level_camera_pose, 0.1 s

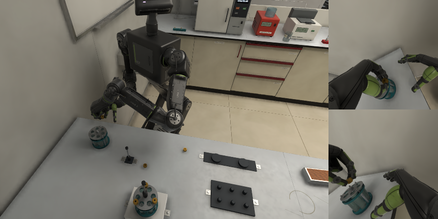R -334 768 736, -19 37 -91, -98 -16 14, 96, tips 15 -12 123, 21 106 124, 4 106 125, -13 107 122, -28 104 102. L -313 681 668, 0 100 1, 100 0 4, 10, tips 15 -35 124, 24 -60 125, 6 -59 125, -10 -42 56, -22 -42 51. Base. Camera 824, 1 69 73, 100 -1 0
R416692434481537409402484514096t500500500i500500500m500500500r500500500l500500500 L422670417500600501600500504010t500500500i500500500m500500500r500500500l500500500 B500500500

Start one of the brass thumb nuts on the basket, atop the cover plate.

L422670415499600501595500531000t501488496i499506498m500506498r500500501l501500500
